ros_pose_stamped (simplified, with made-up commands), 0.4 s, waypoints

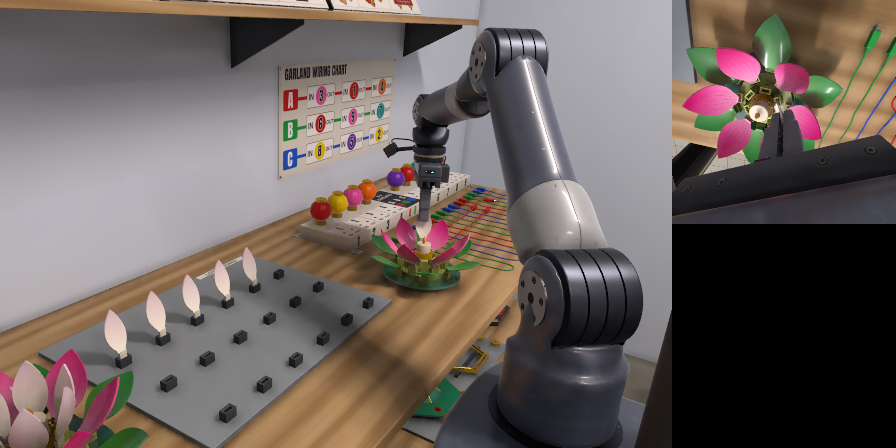R 451 -415 129, -3 6 -100, 50 -86 -7, 3. Base. Camera -26 664 525, 51 -79 -34, -83 -56 4
pose: {position: {x: 0.4505, y: -0.4149, z: 0.1289}, orientation: {x: -0.965, y: -0.260, z: 0.009, w: 0.032}}
gripper: {position: 0.0032}
base: {forward: 0.0000, left: 0.0000, turn_left: 0.000}

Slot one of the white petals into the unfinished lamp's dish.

pose: {position: {x: 0.4512, y: -0.4143, z: 0.1192}, orientation: {x: -0.965, y: -0.260, z: 0.011, w: 0.032}}
gripper: {position: 0.0000}
